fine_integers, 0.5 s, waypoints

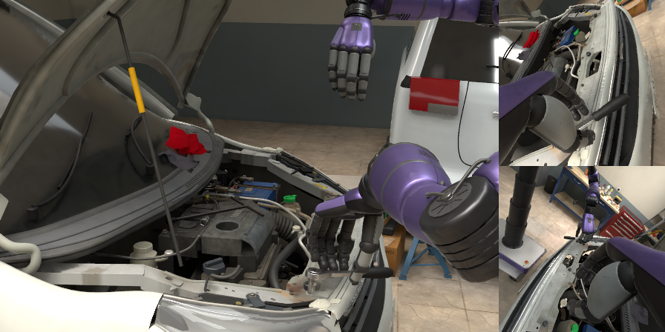R 598 -560 392, 1 0 -100, -1 100 0, 60, tips 26 38 217, 37 125 219, 7 125 219, -22 126 213, -48 130 191. L 556 74 51, 10 9 -99, -60 80 1, 41, tips 27 -48 218, 37 -115 219, 7 -115 219, -22 -115 213, -49 -119 191. Camera 442 1545 726, 23 -93 -27, -97 -24 1
59843,-55969,39155,-108,31356,0,6019,2622,3829,21745,3690,12467,21899,651,12469,21932,-2157,12571,21288,-4838,12959,19071,55570,7420,5072,-9551,28574,759,4067,2681,-4805,21776,3718,-11482,21944,718,-11503,21946,-2211,-11546,21264,-4852,-11927,19136

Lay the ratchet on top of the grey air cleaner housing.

59896,-55982,39127,-102,31357,2,6029,2635,3752,21732,3688,12470,21896,656,12432,21930,-2154,12651,21315,-4868,12921,19120,55497,7418,4848,-9561,28596,760,2317,2631,-5699,21774,3716,-10505,21948,720,-10523,21948,-2210,-10563,21264,-4856,-10728,19137
